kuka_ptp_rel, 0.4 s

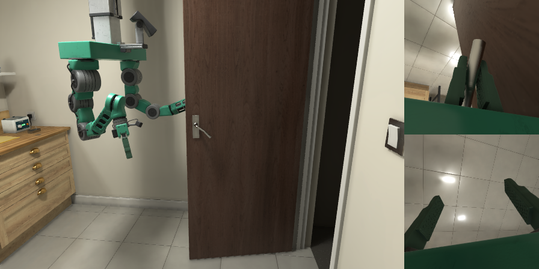R joints 30 -41 53 112 132 132 -112, 329 -425 992, 29 -17 -94, 51 -80 30, 104. L joints 10 -2 51 62 134 153 -38, 495 251 948, -2 -29 -96, 49 -84 24, 16. Torso joints 331. Base. Camera 941 -1432 1381, -25 93 -25, 97 26 -1

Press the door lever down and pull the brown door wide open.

R: PTP_REL {A1 0.03, A2 1.75, A3 -2.76, A4 1.20, A5 -0.18, A6 0.27, A7 -0.21}
L: PTP_REL {A1 8.43, A2 -1.14, A3 7.69, A4 -9.86, A5 -3.31, A6 2.00, A7 -17.59}
L: GRIP(0.0)
SET_torso({t1 3.5})
